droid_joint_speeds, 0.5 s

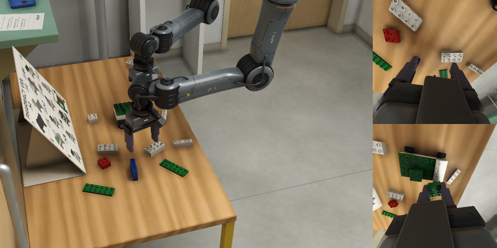R joints 8 -5 -39 88 12 -97 99, 394 23 113, -1 1 -100, -95 -32 0, 30. L joints 4 0 0 86 -30 -90 -43, 449 205 69, 1 0 -100, -96 -29 -1, 84. Torso joints 518. Base. Camera 751 1492 1183, -26 -74 -62, -95 31 3

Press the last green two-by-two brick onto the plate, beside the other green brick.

[0.11, -0.02, 0.27, -0.17, 0.19, 0.06, 0.15, 0.82, -0.23, 0.04, -0.18, 0.16, 0.21, 0.07, 0.35, 0.10, 0.000, 0.000, 0.000, 0.000]
